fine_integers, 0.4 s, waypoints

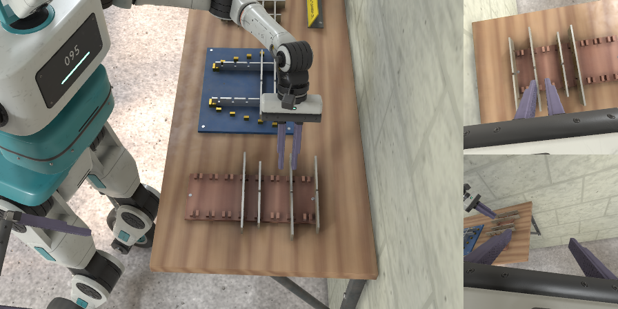R 360 -360 1077, 72 42 -55, 24 -90 -38, 128. L 575 125 902, 12 -35 -93, -94 -35 1, 19. Base. Camera 782 -628 1921, -26 56 -79, 92 40 -2
35960,-36004,107659,-24252,-758,-11446,12800,57497,12502,90165,23724,-16486,4440,1858,0,0,0

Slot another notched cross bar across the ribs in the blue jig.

35960,-36037,107669,-24237,-761,-11443,12800,60174,8412,88663,23748,-16495,4558,1858,-2,0,1
